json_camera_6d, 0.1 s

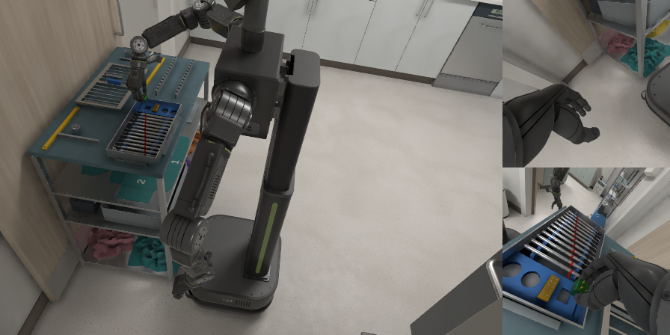R -447 -291 1438, 2 63 78, -27 75 -61, 19, tips 12 21 104, 20 52 106, 5 53 105, -9 35 47, -18 35 43. L -222 434 1239, 14 71 69, 98 -1 -19, 30, tips 13 -18 105, 18 -61 105, 3 -60 105, -10 -61 102, -23 -62 92. Base. Camera 1807, 11 -69 -72
{"right": {"position": [-0.447, -0.291, 1.438], "rotation": [0.964, 0.195, -0.181, -0.265, 0.750, -0.606], "gripper": 0.019, "thumb": [0.012, 0.021, 0.104], "index": [0.020, 0.052, 0.106], "middle": [0.005, 0.053, 0.105], "ring": [-0.009, 0.035, 0.047], "little": [-0.018, 0.035, 0.043]}, "left": {"position": [-0.222, 0.434, 1.239], "rotation": [0.132, -0.704, 0.698, 0.981, -0.008, -0.193], "gripper": 0.030, "thumb": [0.013, -0.018, 0.105], "index": [0.018, -0.061, 0.105], "middle": [0.003, -0.060, 0.105], "ring": [-0.010, -0.061, 0.102], "little": [-0.023, -0.062, 0.092]}, "base": [0.000, 0.000, 0.000]}

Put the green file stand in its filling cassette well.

{"right": {"position": [-0.439, -0.282, 1.459], "rotation": [0.990, 0.096, -0.106, -0.141, 0.784, -0.605], "gripper": 0.004, "thumb": [0.014, 0.040, 0.099], "index": [0.018, 0.042, 0.103], "middle": [0.004, 0.046, 0.102], "ring": [-0.009, 0.035, 0.047], "little": [-0.018, 0.034, 0.044]}, "left": {"position": [-0.222, 0.434, 1.239], "rotation": [0.132, -0.704, 0.697, 0.981, -0.008, -0.194], "gripper": 0.030, "thumb": [0.013, -0.018, 0.104], "index": [0.018, -0.060, 0.105], "middle": [0.003, -0.060, 0.105], "ring": [-0.010, -0.061, 0.102], "little": [-0.023, -0.062, 0.092]}, "base": [0.000, 0.000, 0.000]}
